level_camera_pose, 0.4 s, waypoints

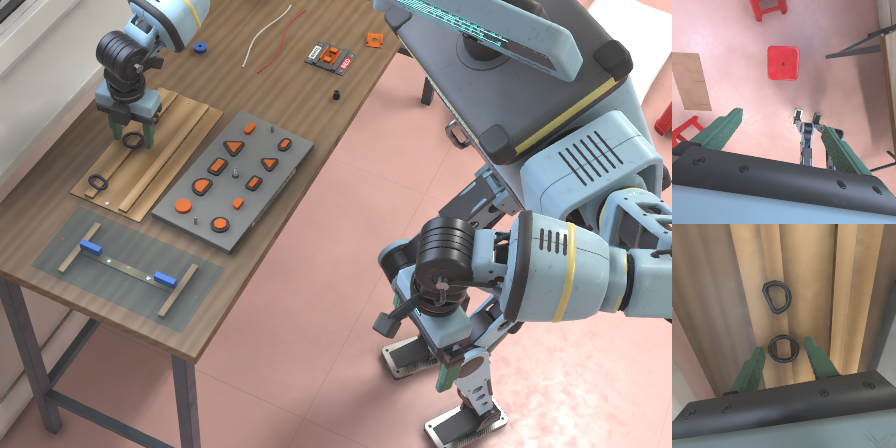R -291 1431 1329, 0 100 1, 95 0 -30, 55. L 197 1149 707, 0 100 0, -44 0 90, 110. Base. Camera 1456, 5 78 62, 100 -7 0
R427858582500600501595500470055 L549787427500600500456500590110 B500500500

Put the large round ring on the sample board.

R428858582500600501595500470035
